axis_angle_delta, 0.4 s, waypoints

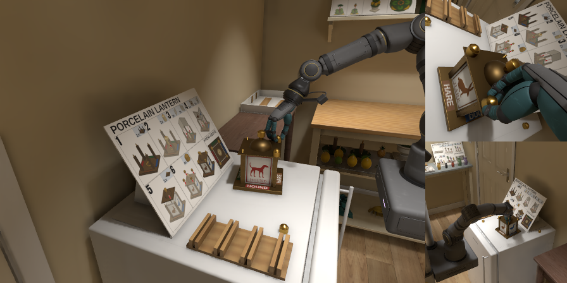R 479 45 135, 0 -1 -100, 69 72 -1, 14, tips 12 26 104, 18 52 106, 3 52 105. Base. Camera 344 825 459, 39 -83 -40, -91 -41 -3

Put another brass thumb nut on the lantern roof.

position: 0.0 0.2 -0.1; rotation: 0.00 0.00 -1.00 45.9; gripper: 0.1; thumb: 0.2 1.2 -0.4; index: -0.1 -0.9 -0.3; middle: 0.1 -0.4 -0.1
base: 0.0 0.0 0.0
